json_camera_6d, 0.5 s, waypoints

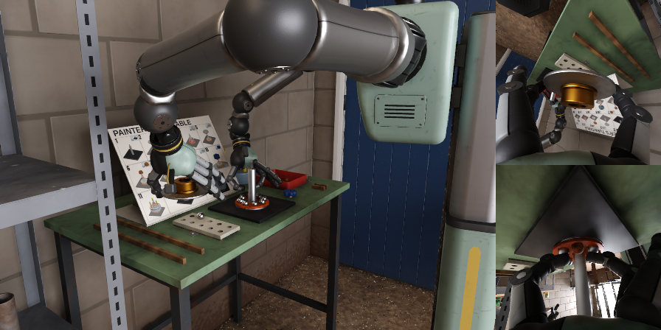R 3 81 1269, 16 94 -31, 98 -10 19, 23, tips 0 -21 129, 23 103 129, 0 19 131, -23 102 129. L -139 57 862, 10 65 75, -99 7 7, 98, tips 0 59 145, 23 -82 144, 0 -57 147, -23 -82 144. Base. Camera 425, -1 -97 -24
{"right": {"position": [0.003, 0.081, 1.269], "rotation": [-0.143, 0.337, 0.931, 0.977, -0.102, 0.187], "gripper": 0.023, "thumb": [0.000, -0.021, 0.129], "index": [0.023, 0.103, 0.129], "middle": [0.000, 0.019, 0.131], "ring": [-0.023, 0.102, 0.129]}, "left": {"position": [-0.139, 0.057, 0.862], "rotation": [0.004, 0.757, -0.653, -0.995, 0.069, 0.073], "gripper": 0.098, "thumb": [0.000, 0.059, 0.145], "index": [0.023, -0.082, 0.144], "middle": [0.000, -0.057, 0.147], "ring": [-0.023, -0.082, 0.144]}, "base": [0.000, 0.000, 0.000]}

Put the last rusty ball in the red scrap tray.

{"right": {"position": [0.009, 0.104, 1.261], "rotation": [-0.131, 0.344, 0.930, 0.980, -0.099, 0.175], "gripper": 0.023, "thumb": [0.000, -0.021, 0.129], "index": [0.023, 0.102, 0.129], "middle": [0.000, 0.020, 0.131], "ring": [-0.023, 0.103, 0.129]}, "left": {"position": [-0.139, 0.055, 0.861], "rotation": [0.004, 0.757, -0.653, -0.995, 0.068, 0.073], "gripper": 0.084, "thumb": [0.000, 0.036, 0.146], "index": [0.023, -0.083, 0.143], "middle": [0.000, -0.021, 0.144], "ring": [-0.023, -0.083, 0.143]}, "base": [0.000, 0.000, 0.000]}
